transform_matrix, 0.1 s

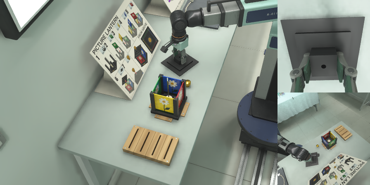R 319 -505 31, 0 0 -100, -44 -90 -1, 39. Camera 1430 -112 1186, -56 -33 -76, -39 92 -11
matrix: 0.897 -0.441 0.003 0.319 -0.441 -0.897 0.004 -0.505 0.001 -0.005 -1.000 0.031; gripper: 0.039

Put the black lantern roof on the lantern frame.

matrix: 0.911 -0.413 0.003 0.321 -0.413 -0.910 0.005 -0.505 0.001 -0.005 -1.000 0.067; gripper: 0.028
